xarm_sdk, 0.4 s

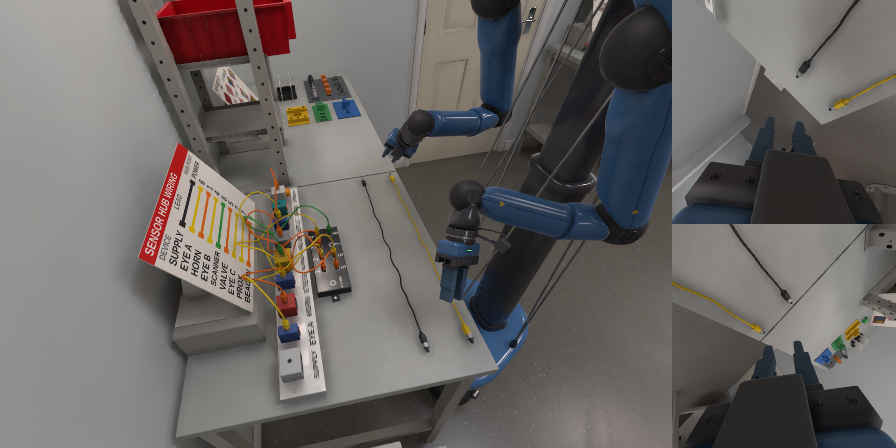R 296 -282 170, 19 -57 -80, 81 -38 46, 28. L 319 285 168, 26 59 -77, -82 -28 -50, 28. Base. Camera 598 640 814, -7 -70 -71, -98 17 -7
right.set_servo_cartesian([295.5, -281.9, 170.0, 150.3, 23.0, 52.3])
right.set_gripper_position(251)
left.set_servo_cartesian([318.8, 285.4, 168.5, -146.9, 24.0, -56.2])
left.set_gripper_position(251)
base.move(0.0, 0.0, 0.0)

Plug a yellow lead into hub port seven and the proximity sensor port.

right.set_servo_cartesian([266.7, -322.2, 134.5, 156.7, 37.7, 62.1])
left.set_servo_cartesian([272.2, 292.4, 132.5, -154.3, 38.9, -66.8])
base.move(0.1, 0.0, 0.0)
